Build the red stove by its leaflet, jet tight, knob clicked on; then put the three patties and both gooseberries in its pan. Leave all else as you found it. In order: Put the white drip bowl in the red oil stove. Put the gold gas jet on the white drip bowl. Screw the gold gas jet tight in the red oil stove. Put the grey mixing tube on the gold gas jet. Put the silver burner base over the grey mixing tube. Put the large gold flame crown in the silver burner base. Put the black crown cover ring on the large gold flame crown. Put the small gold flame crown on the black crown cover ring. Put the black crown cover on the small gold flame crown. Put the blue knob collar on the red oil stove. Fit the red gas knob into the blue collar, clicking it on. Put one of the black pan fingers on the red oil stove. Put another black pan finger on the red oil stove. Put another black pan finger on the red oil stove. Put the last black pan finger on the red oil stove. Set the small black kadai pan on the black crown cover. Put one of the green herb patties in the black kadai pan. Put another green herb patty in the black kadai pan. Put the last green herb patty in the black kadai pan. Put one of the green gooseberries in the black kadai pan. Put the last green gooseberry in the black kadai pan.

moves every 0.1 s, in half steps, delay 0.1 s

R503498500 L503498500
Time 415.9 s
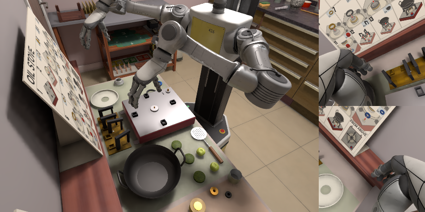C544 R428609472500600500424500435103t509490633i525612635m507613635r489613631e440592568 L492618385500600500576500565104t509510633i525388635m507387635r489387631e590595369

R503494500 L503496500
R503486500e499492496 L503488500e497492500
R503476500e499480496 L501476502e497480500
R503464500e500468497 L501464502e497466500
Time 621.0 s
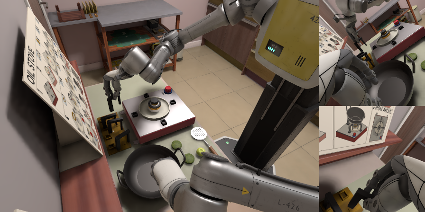C544 R456637407490599487414498550006t517538634i526561635m507561635r489547560e521607481 L511637311491598519543520412025t515470634i525429635m507428635r489457571e610584273

R549474511497438500500t501520492i497489496e512478585
R550476513497438500500t501520493e513474581
R550476513499438498500t501520493e514468578
R552476511499438498500t501520493e514462575
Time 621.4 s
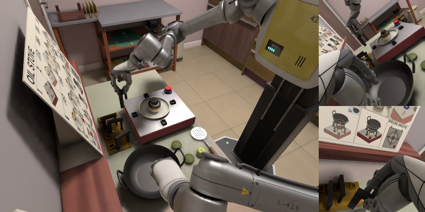C544 R465633408495599484401498513006t517538634i526561635m507561635r489547560e523604495 L511637311491598519543520412025t515470634i525429635m507428635r489457571e610584273

R552478511497438497500t501520493m500490496
R550476510497438497500t501521492
R547474510499438498500t501521492m499491496
R549476508499440498500t501521492
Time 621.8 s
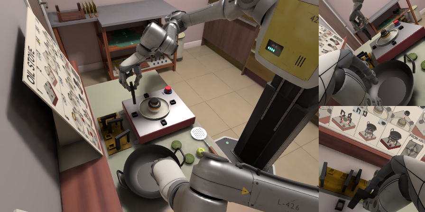C544 R476628410504599484405499469006t516538634i525561635m508561635r489547560e527595510 L511637311491598519543520412025t515470634i525429635m507428635r489457571e610584273

R550476510497438497500t501521493
R550478510497438497500t501520492
R549480508499438498500t501520492
R549484508499440498500t501520492
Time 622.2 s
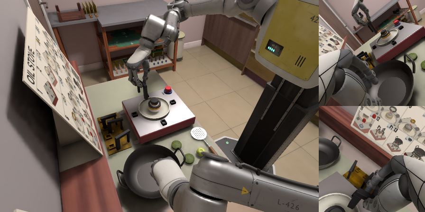C544 R487624412511598487428499431006t517538634i525561635m506561635r489547560e529584520 L511637311491598518543520412025t515470634i525429635m507428635r489457571e610584273

R548490507497442497500t501520493
R548496507497440497500t501520493
R549496508499440498500t501520493
R551496507500440497500t500520493
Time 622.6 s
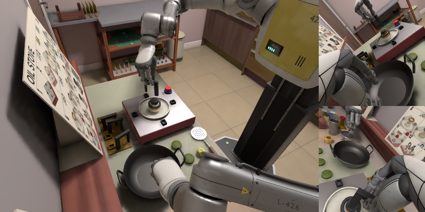C544 R497623414517598493464499407006t517538634i525561635m506561635r489547560e529574524 L511637311491598518543520412025t515470634i525429635m507428635r489457571e610584273

R552498506500438497500t500520493
R552502506500438497500t500521493
R551506507500438497500t500521493
R548520507500444497500t500520492
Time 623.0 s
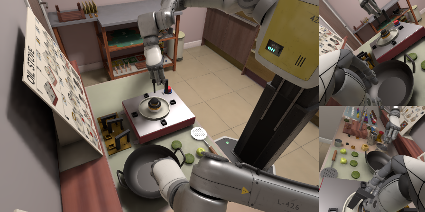C544 R509624416519598502513500401006t516538634i525561635m506561635r489547560e525572520 L511637311491598518543520412025t515470634i525429635m507428635r489457571e610584273

R541538505502452499500t500520492
R528546502502466499500t500520492
R514540501502482499500t500520492
R506526500t500520493
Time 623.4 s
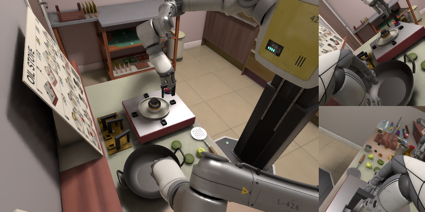C544 R516631417518598508542500409006t517538634i525561636m506561635r489547560e524577517 L511637311491598518543520412025t515470634i525429635m507428635r489457571e610584273

Rt500520493
Rt500520493
Rt500520493
R503498500t499520493
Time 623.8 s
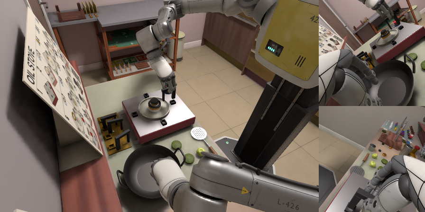C544 R516634417518598509544500410006t516538634i525561635m506561635r489547560e524579516 L511637311491598518543520412025t515470634i525429635m507428635r489457571e610584273

R503498500t499520493
Rt499520493
R504498499t499520492
Rt499520492
Rt499520493
R503496500t499520493
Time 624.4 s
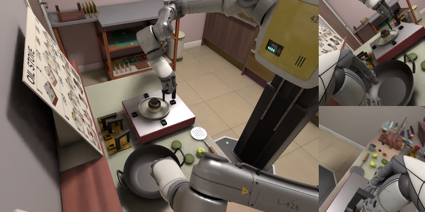C544 R516635417518598509544500410006t517538634i525561636m506561635r489547560e524580516 L511637311491598518543520412025t515470634i525429635m507428635r489457571e610584273

Rt499520493
Rt499520493
R503502500494500500500t499520493
R501506502490498501500t499520493
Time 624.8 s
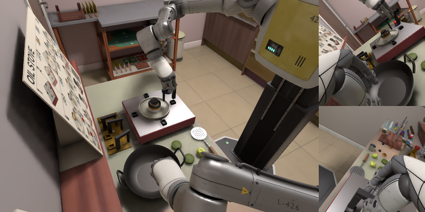C544 R516634417518598508544500410006t516538634i525561635m506561635r489547560e524579516 L511637311491598518543520412025t515470634i525429635m507428635r489457571e610584273

R501510504490498501500t499520492
R500508503490500501500t498520492
R501508502489500499500t498520492
R503506500t498520493
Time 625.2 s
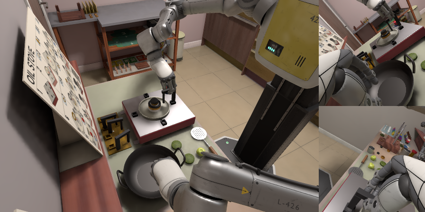C544 R516637417518598501544493411006t517538634i525561635m506561635r489547560e526581518 L511637311491598518543520412025t515470634i525429635m507428635r489457571e610584273

R503504500t498520493
R503502500t498520493
R503502500t498520493
R503502500t498520493
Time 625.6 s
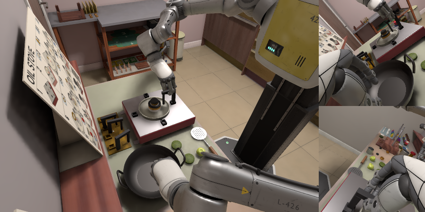C544 R516638417518598499544491411006t516538634i525561635m506561635r489547560e527582519 L511637311491598518543520412025t515470634i525429635m507428635r489457571e610584273

Rt498520492m500491496
R503504500t498520492
R503508500t498520492
R503498500t498520493
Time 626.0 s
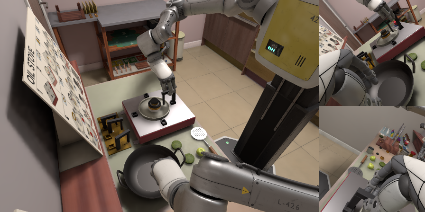C544 R516639417518598499544491411006t517538634i525561635m507561635r489547560e527583518 L511637311491598518543520412025t515470634i525429635m507428635r489457571e610584273

Rt498520493
R503498500t498520493
Rt498520492
Rt497521492
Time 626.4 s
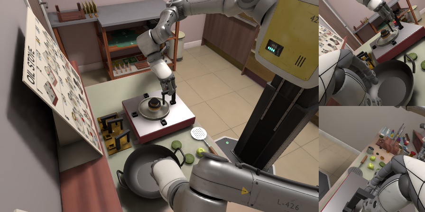C544 R516639417518598499544491411006t516538634i525561635m507561635r489547560e527583518 L511637311491598518543520412025t515470634i525429635m507428635r489457571e610584273

Rt497520492
Rt497520493
R503496500t497520493
Rt497520493
Rt497520492
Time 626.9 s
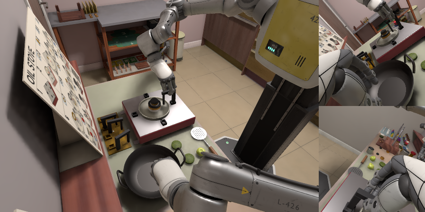C544 R516638417518598499544491411006t516538634i525561635m507561635r489547560e527583518 L511637311491598518543520412025t515470634i525429635m507428635r489457571e610584273

R500498497t497520492
R503498497t497520492
R506498498t497520493
R507498499t497520493
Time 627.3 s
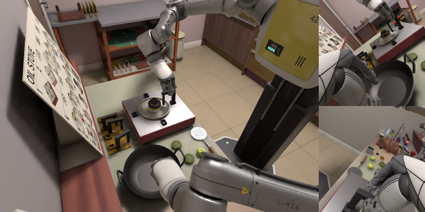C544 R516639417518598499544491411006t517538634i525561635m507561635r489547560e527583518 L511637311491598518543520412025t515470634i525429635m507428635r489457571e610584273

R505498503t497520493
R504498505t497520493
R501498504t497520492i498490496
R498500504t497520492
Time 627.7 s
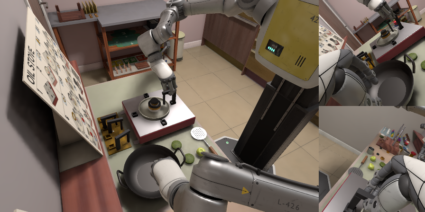C544 R517638417518598499545491411006t516538634i525561635m507561635r489547560e527583519 L511637311491598518543520412025t515470634i525429635m507428635r489457571e610584273

R497500500t497520492
Rt497520493
R502498496t497520493
R503496495t497520493
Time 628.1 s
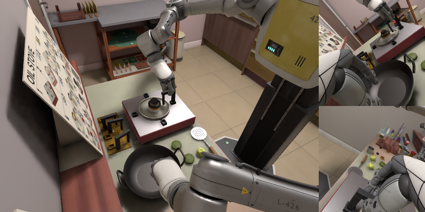C544 R516639417518598499544491411006t516538634i525561635m507561635r489547560e527583518 L511637311491598518543520412025t515470634i525429635m507428635r489457571e610584273

R507498496t497520493
Rt496520493
R508498504t496520493
R504498505t496520493
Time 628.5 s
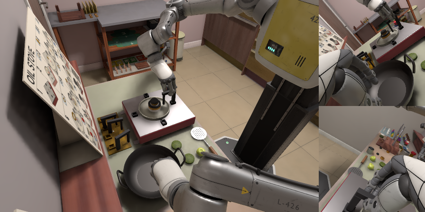C544 R517639417518598499545491411006t517538634i525561635m507561635r489547560e527583518 L511637311491598518543520412025t515470634i525429635m507428635r489457571e610584273

R500500506t496520493
R498500504t496520493
R498500501t496520493
R500500497t496520493
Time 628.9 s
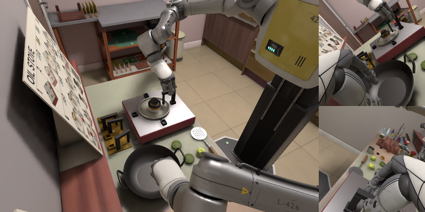C544 R516639418518598499544491411006t516538634i525561635m507561635r489547560e527583519 L511637311491598518543520412025t515470634i525429635m507428635r489457571e610584273

R505502496t496520492
R506504498t496520492
R504506499t496520492
R503506500t496520493
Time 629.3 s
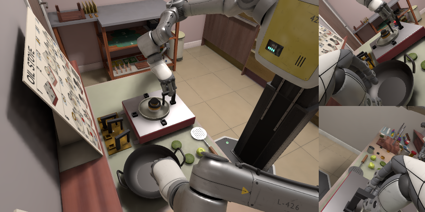C544 R516640417518598499544491411006t517538634i525561635m507561635r489547560e527584518 L511637311491598518543520412025t515470634i525429635m507428635r489457571e610584273

R503506500t496520493
R502504499t496520493
R502502499t496520493
R503500500t496520492
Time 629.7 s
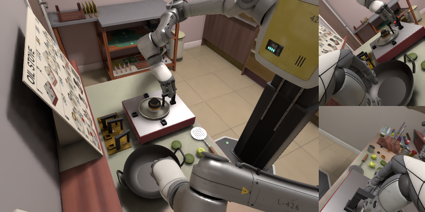C544 R516642417518598499545491411006t517538634i525561635m507561635r489547560e527585518 L511637311491598518543520412025t515470634i525429635m507428635r489457571e610584273

Rt496520492
Rt496520493
Rt495519493
R503500500t496518494i499491497m499492496 Lt500499500
Rt498508498i499496499m500496499 L495498510500498500500t500498500i500501500
Rt500500499i499500500m501500500 L485500523499496498500t501492498i500504499m500503499r500500499
Rt500500499i500501500m500501500 L468502543496494498500t500499500i500501500m500501500r500500501
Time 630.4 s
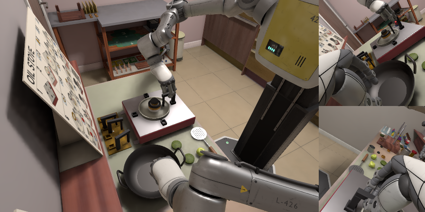C544 R516642417518598499545491411008t516537634i525561636m507561636r489547560e527585518 L509637313492598518545520413022t516468634i525430635m507429635r489457571e608584274

Rt500500499 L451504563493490498500t500496499i500502499m500502499r501500500
R501494502t500499500i500501500m499501500 L441506576492486496500t499504501i500498501m500499501r500500501
R501486502i500502500m500502500 L438504582492486496500t500503501m500500501e431496543
R495470504500500503500t499495500i500507499m500507499r500499502 L438504582493486498500e432496547
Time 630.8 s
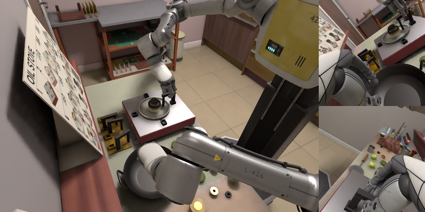C544 R516641417518598499544491411011t516535633i525563636m507563636r489547560e527585518 L499639325493599513551515416021t516467634i525430635m507430635r489457571e600584278

R487454509500500506500t499493501i500508500m500509500r500498505 L438504582493486498500e430496554
R467448520499502508500t499495501i500507500m500507500r500499506 L440504580493486498500e430496560
R446452535500502513500r500499506 L441504579493486498500
R433462544501502517500r500499505 L441506579495486497500
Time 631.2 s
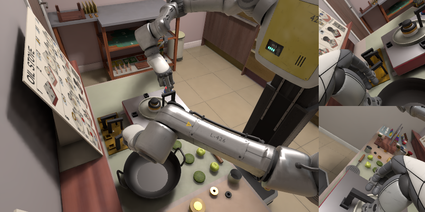C544 R511633420513599499544493411026t515529634i525571635m507572636r489545566e527579520 L486640342495600508560509420023t515469634i525429636m507430636r489457571e586583289

R428466545501502520500r500498504 L440506580493486495500
R439472536501502517500r500499503 L438504579492486496500
R460480524502502512500 L441504576493486498500
R481490511 L454504560496490498500
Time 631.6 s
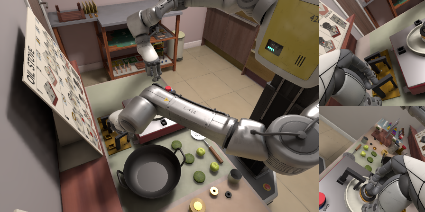C544 R496627429502600499543499410026t515529635i525572635m507572636r489544571e528571524 L473642359499600503568503426023t515469634i525429636m507430636r489457571e573582305

L470502539497492500500
L486498520
L498498507498498501500
R504496499 L503498500
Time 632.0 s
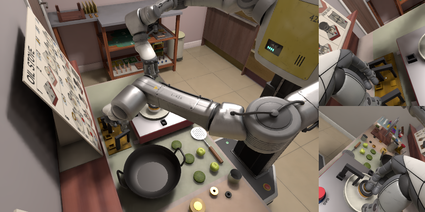C544 R494626430500600500543500410026t515529635i525572635m507572636r489544571e528570524 L467642367500600501571501430023t515469634i525429636m507430636r489457571e566581318

hold
hold
L503512497
L503532495
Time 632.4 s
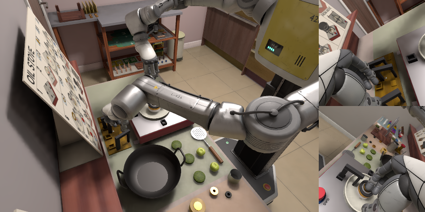C544 R495626430500600500543500410026t515529635i525572635m507572636r489544571e528570524 L467643367500600500571500430023t515469634i525429636m507430636r489457571e566581318

L505546496e495518522
L504550499
L504540499498500501500
L504526499
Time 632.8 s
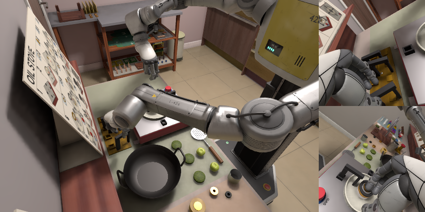C544 R495626430500600500543500410026t515529635i525572635m507572636r489544571e528570524 L467653366500600500571500430023t515469634i525429636m507430636r489457571e566585321

L504512499
hold
hold
hold
hold
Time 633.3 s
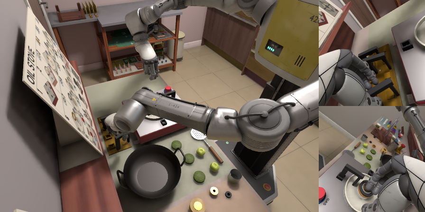C544 R495626430500600500543500410026t515529635i525572635m507572636r489544571e528570524 L467655366500600500571500430023t515469634i525429636m507430636r489457571e566587323

hold
L506496500
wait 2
Lt500499500i500502500m500501500
Lt501495500i500506500m500505500
Li500506500m500505500
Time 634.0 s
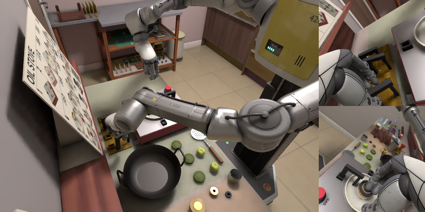C544 R495626430500600500543500410026t515529635i525572635m507572636r489544571e528570524 L467655366500600500571500430022t515469634i525430636m507431636r489457571e566587322

Lt501495500i500507500m500506500
Lt501496500i500507500m500506500
Lt501496500i500507499m500506499
Lt500501500i500502499m500503500
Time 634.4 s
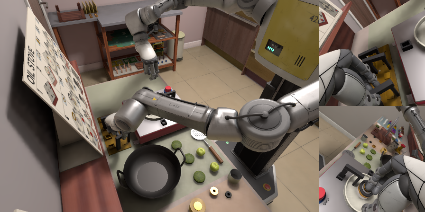C544 R495626430500600500543500410026t515529635i525572635m507572636r489544571e528570524 L467655366500600500571500430010t516464635i526438636m507438636r489457571e566587322

Lt501492497i499504498m500502498r500500499
Lt502483494i498507497m500505496r500500497
Lt503476491i498511496m499509495
Lt502479492r500500497
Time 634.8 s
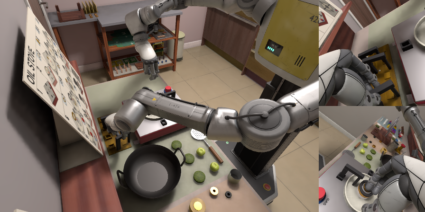C544 R495626430500600500543500410026t515529635i525572635m507572636r489544571e528570524 L467656366500600500571500430007t516463634i526439635m507438635r489457569e566587322

Lt502480493r500500497
Lt502480493i497511496r500500497
Lt502480493r500500497
Lt502480493r500499497
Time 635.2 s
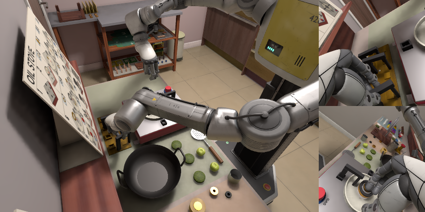C544 R495626430500600500543500410026t515529635i525572635m507572636r489544571e528570524 L467655366500600500571500430007t517462634i526439636m506439635r489457566e566587322

Lt502480493r500499497
L504490499t502480493r500499497
L506480500t502480493
L511458504500494500500t501480493r500499498
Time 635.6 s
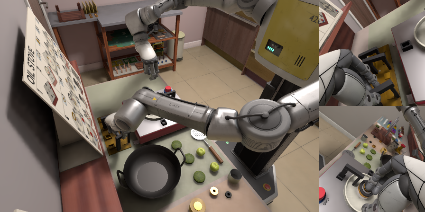C544 R495626430500600500543500410026t515529635i525572635m507572636r489544571e528570524 L467655366500600500571500430007t517462634i525439636m506439635r489455562e566587322

L518434509500488500500t501480493
L531422515500476500500t501480493r500498499
L546426526500464500500t501480493
L558444535500454500500t501480493
